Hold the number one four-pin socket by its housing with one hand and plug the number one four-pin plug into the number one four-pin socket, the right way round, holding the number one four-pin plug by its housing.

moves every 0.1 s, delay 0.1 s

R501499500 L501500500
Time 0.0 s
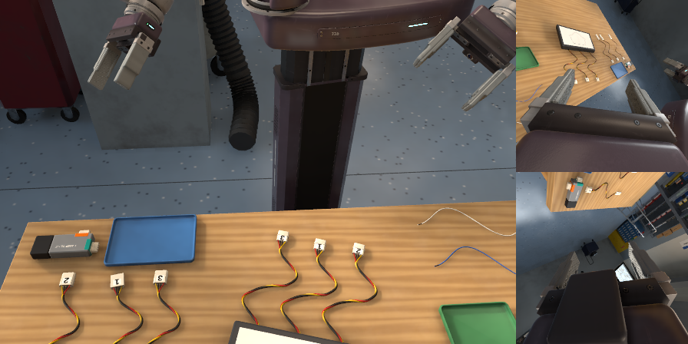C544 R433609415463551423569460440094e469512460 L572599400429545446430460559094e611506443

R501502500 L501502500
R501508500e500508500 L501508500e500508500
R501515500e500516500 L501515500e500516501
R501521500e499522500 L501522501e500522499
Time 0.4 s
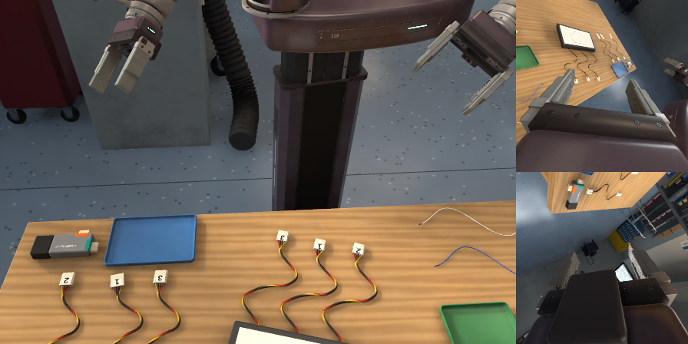C544 R433612415463551423569460440094e468513460 L573602400429545446430460559094e611508443

R500524501e497525501 L501525500e501525497
R500524501e499524500 L500524500e500524498
R501521500e501522500 L500521500e500522500
R501520500e501521500 L501520501e500521501
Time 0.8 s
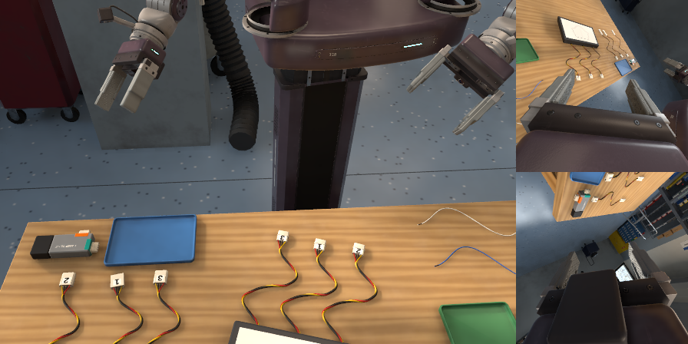C544 R433623415463551423569460440094e467524460 L572612400429545446430460559094e611518442

R501520500e500521500 L501521501e500522500
R501520500e500521500 L501521500e500521500
R501518500e501519500 L501519500e499519502
R500513500e504515500 L501513500e498514505
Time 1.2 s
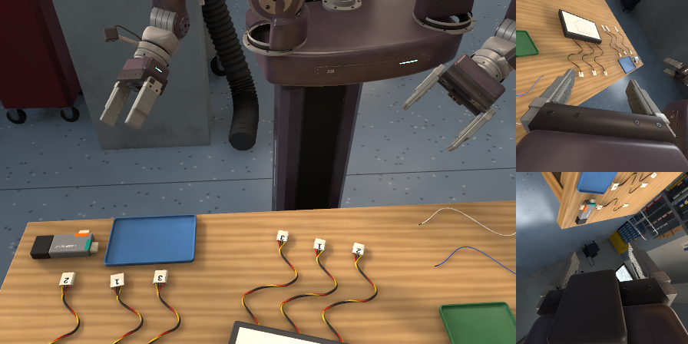C544 R433632415463551423569460440094e468533460 L573622400429545446430460559094e611527442

R500505501
hold
hold
hold
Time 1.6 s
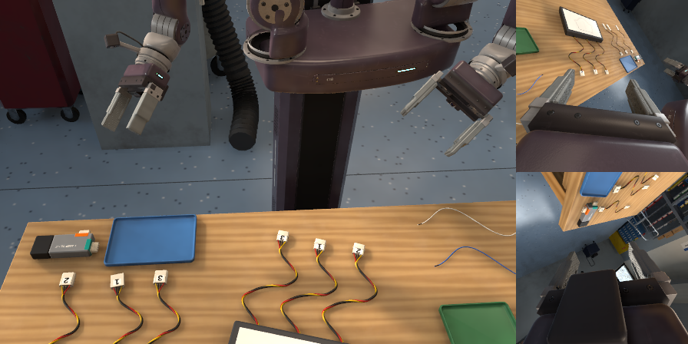C544 R433634415463551423569460440094e469537460 L573624400429545446430460559094e611531444

hold
R502502494499503497500 L499501498499503499500
R503505487498506494495 L497502496497506498495
R506510477497510489500 L495504491495509497500
R510513469495514485492 L493505488494513496497
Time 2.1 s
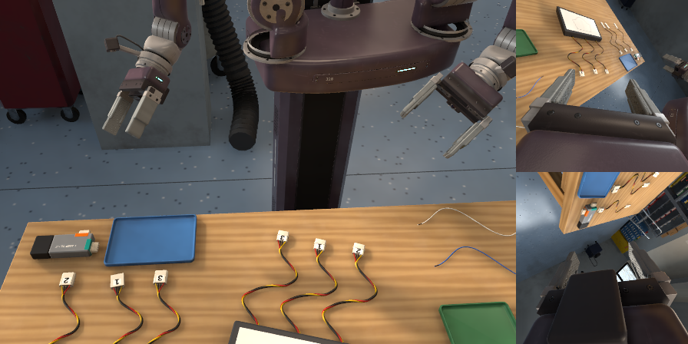C544 R433635412462552424565456438094e468537457 L572624399427545449432462563089e611531442

R516516461494516482500 L492506486493517494500
R523517457493518481490 L492507485491518493496
R530516458494518481500 L492507485491517494500
R537515461494517481497 L493506486492516494497
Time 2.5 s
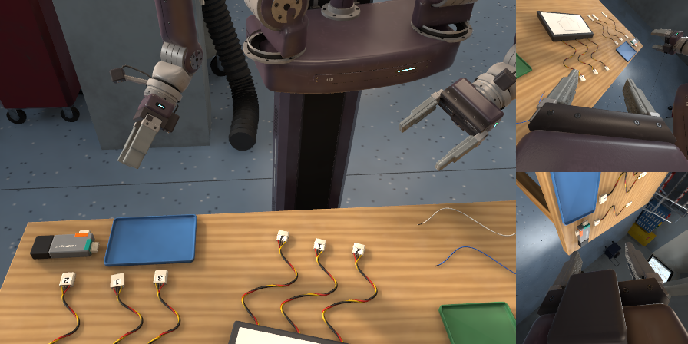C544 R440642396458557429535438430082e470541441 L568627393420547462447475581082e610535436

R543514465494517482500 L493505488493516494500
R547513470494516482496 L493505488493516495496
R550512476494516482500 L494506488492516495500
R552511480494516482496 L494506487492516494496
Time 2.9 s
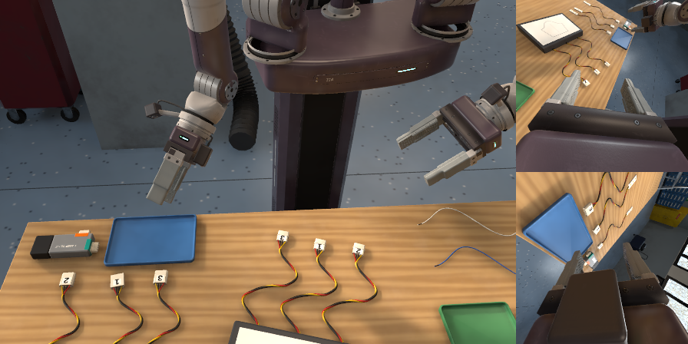C544 R457649381457564436497428431075e484543422 L564630386417551477467489594075e608539429

R555510486494517481500 L493506486492517494500
R557510491493518479496 L492507486491518494496
R557510497493519478500 L492507485490519493500
R556510501493519477495 L492507484490520493495
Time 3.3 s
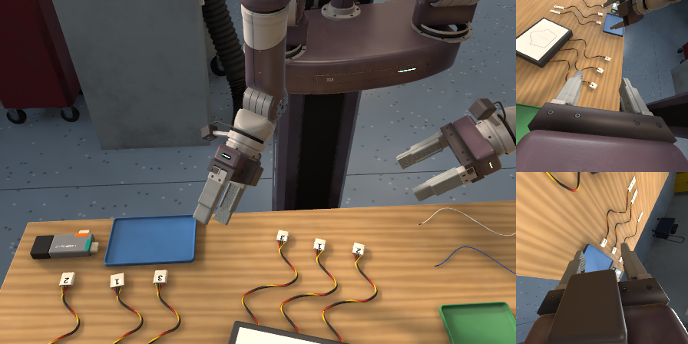C544 R481654375459570441459428444067e505545413 L561633380418557493493503600067e606543422

R554510505493520475500 L492508483490520493500
R552510508493521474496 L491509482489521492495
R549509509493521474500 L491509481489521492500
R545509510493521475495 L492508481489521492496
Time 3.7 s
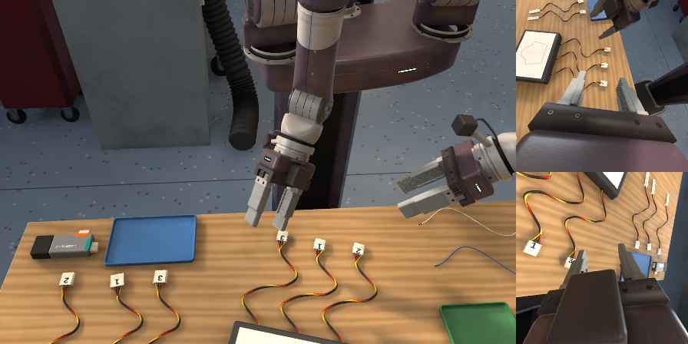C544 R504659377467577445422445470058e522545415 L557637372425566509526516595057e601550415

R543509509493521475500 L492509481489521492500
R540508510493521475497e512506518 L492509481490521492496e491513492
R534506509494519477500e503503511 L493508483491519493500e486522487
R528505507495516480500e504505514 L494506485492516495500e493513494
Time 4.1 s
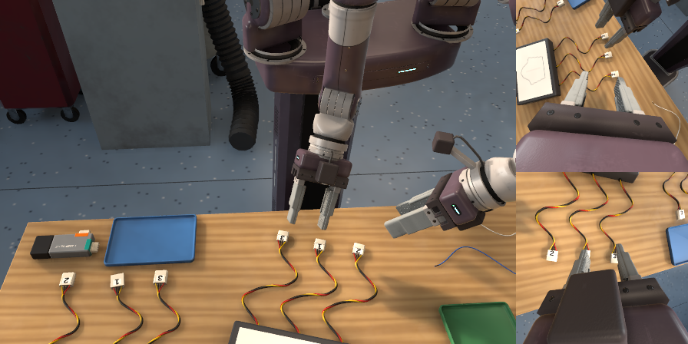C544 R521662381476581446404472500050e531547422 L554640364437575519554524581049e594558408

R520504505496511486500 L496504489494512496500
R513502503497507491500 L497502493496508497500
R506500502499503495500
L500500500
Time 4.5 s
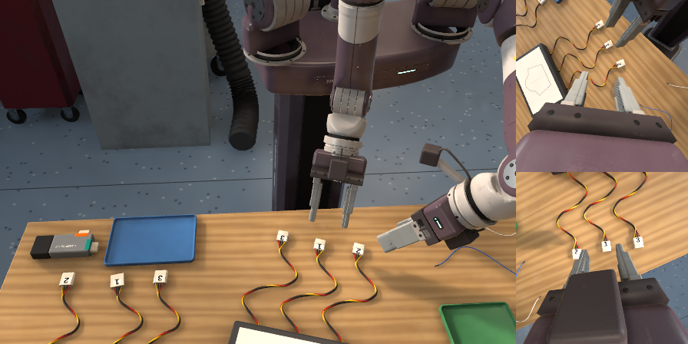C544 R531665384484582445403497523050e533549426 L552643358448582524572526564049e590565404

hold
R500500501500500500500
hold
hold
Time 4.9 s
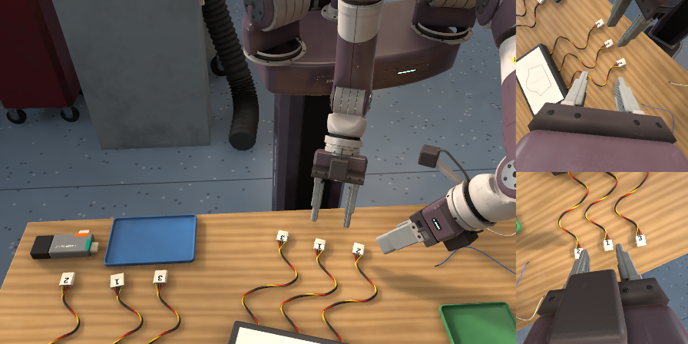C544 R532665384486582445403500525050e532549427 L552643357449583524573527563049e590565404

hold
R500498501
L500498502
hold
hold
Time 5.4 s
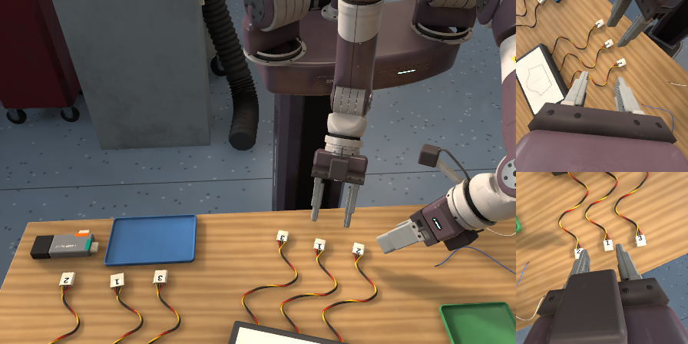C544 R532665384486582445403500525050e532549427 L552643357449583524573527563049e590564404

hold
R498504501500500500496
R495510500500500500490
R493516498500501500500
R492519497499501500496e503519486
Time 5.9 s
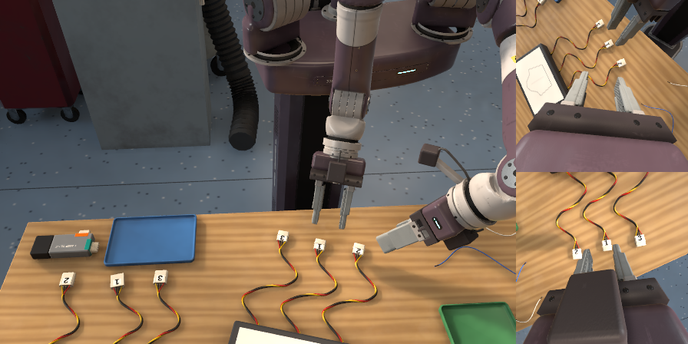C544 R531667383486582445403500525040e532551426 L552643357449583524573527563049e590564404

R493517496
R496512496500500500500
R498507496
R499504498
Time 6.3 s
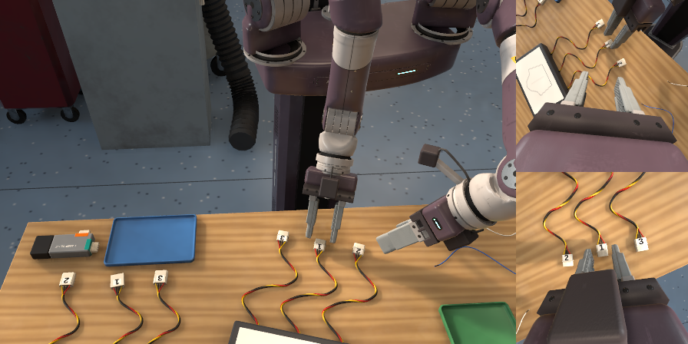C544 R528674381485582445403500526036e533558421 L552643357449583524573527563049e590564404

R500502500
hold
hold
R500499501500500500464
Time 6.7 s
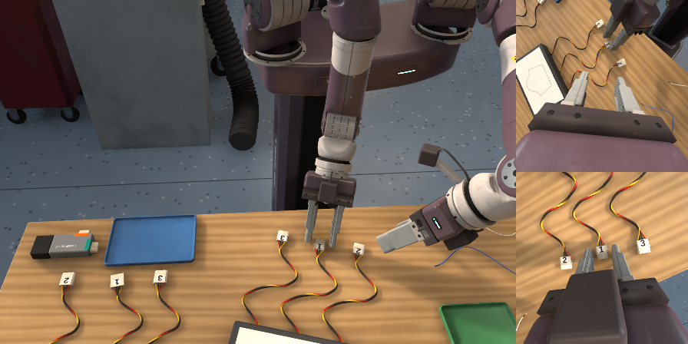C544 R528676380485582445403500526036e533560420 L552643357449583524573527563049e590564404

hold
hold
hold
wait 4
R501495500499499500500 L500500502
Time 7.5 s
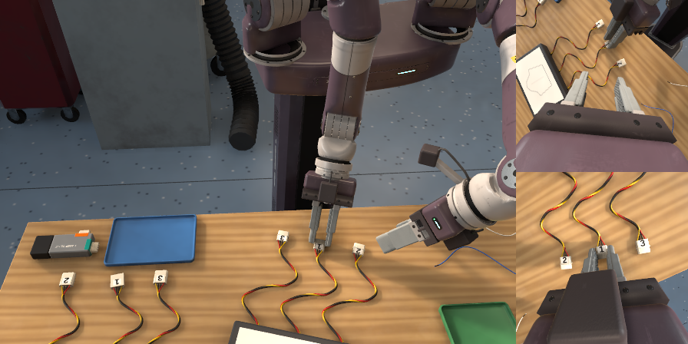C544 R528676380485582445403500526020e533560420 L552643357449583524573527563049e590564404

R501490499498496501500e499494499 L499501502
R501485496495489503500e497492499 L496504503e497506501
R502483493492481504500e492494500 L494507504e496509501
R503484490489474505500e487500496 L491511505e495508500
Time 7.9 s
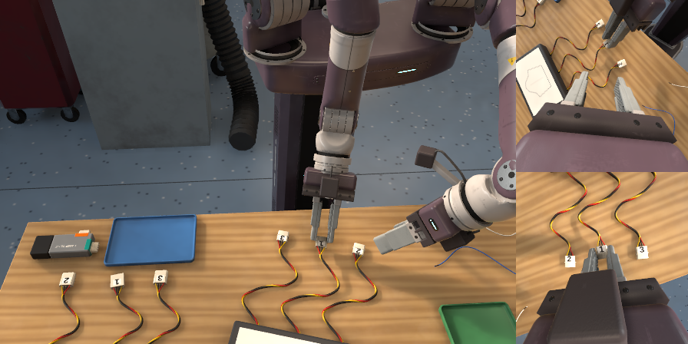C544 R529672379488580441402499518020e532557420 L551644358449583524573527563049e589565405

R504486488486470506500e483506487 L488513505e493507499
R505492489486468506500e478513482 L486518507e491510499
R506494490486468506500e472515479 L485520508e490512501
R505495492486469506500 L485519507499500500500
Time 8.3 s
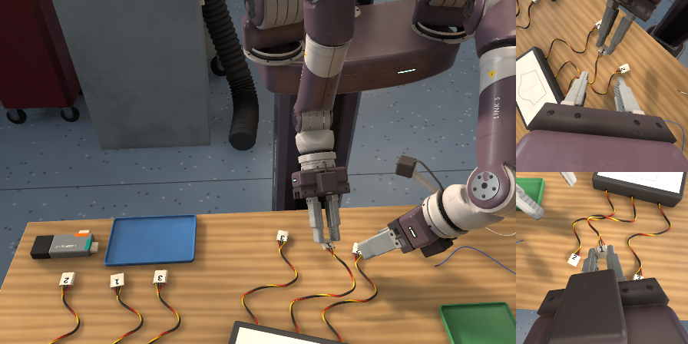C544 R531667374514566427405488471020e525559416 L545652360449583524573527563049e586569404

R505495494487471505500 L486517507
R504496495490477504500 L490512506
R502498498493485503500 L494508504
R501498500497492501500 L498503502
